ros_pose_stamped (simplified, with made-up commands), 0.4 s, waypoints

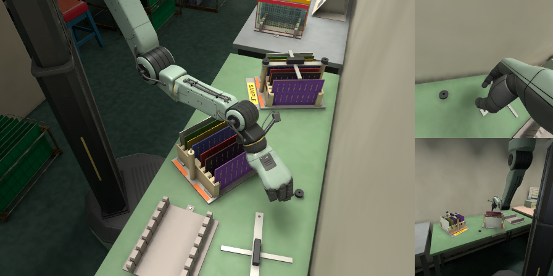R 445 -603 119, 21 -4 -98, 12 -99 6, 19, tips 19 29 148, 20 82 150, 8 52 90, -13 48 80. Base. Camera 91 -1026 901, 20 65 -73, 95 -31 -1
pose: {position: {x: 0.4446, y: -0.6027, z: 0.1194}, orientation: {x: 0.992, y: 0.066, z: 0.105, w: 0.026}}
gripper: {position: 0.0189}
thumb: {thumb_x: 0.0194, thumb_y: 0.0294, thumb_z: 0.1484}
index: {index_x: 0.0202, index_y: 0.0824, index_z: 0.1498}
middle: {middle_x: 0.0083, middle_y: 0.0524, middle_z: 0.0896}
ring: {ring_x: -0.0134, ring_y: 0.0484, ring_z: 0.0796}
base: {forward: 0.0000, left: 0.0000, turn_left: 0.000}

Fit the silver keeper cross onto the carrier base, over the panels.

pose: {position: {x: 0.4445, y: -0.6035, z: 0.0459}, orientation: {x: 0.992, y: 0.066, z: 0.105, w: 0.026}}
gripper: {position: 0.0185}
thumb: {thumb_x: 0.0194, thumb_y: 0.0300, thumb_z: 0.1482}
index: {index_x: 0.0198, index_y: 0.0820, index_z: 0.1496}
middle: {middle_x: 0.0082, middle_y: 0.0524, middle_z: 0.0896}
ring: {ring_x: -0.0135, ring_y: 0.0484, ring_z: 0.0791}
base: {forward: -0.0001, left: 0.0000, turn_left: 0.000}
